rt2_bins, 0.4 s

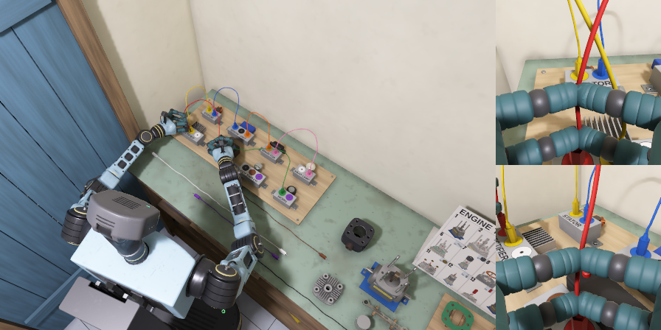R 674 84 113, 78 59 -21, 61 -79 0, 0, tips 19 -4 109, 19 7 109, -19 4 109, -19 -4 109. L 733 274 112, 90 -37 -21, -38 -92 0, 0, tips 19 4 109, 19 -6 109, -19 -5 110, -19 5 110. Base. Camera -120 -431 1408, 47 23 -85, 39 -92 -3

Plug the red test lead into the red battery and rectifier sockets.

0 128 127 121 128 128 128 255 128 128 128 128 128 128 128 128 128 128 128 128 127 129 121 128 128 128 255 128 128 128 128 128 128 128 128 128 128 128 128 128 128 128
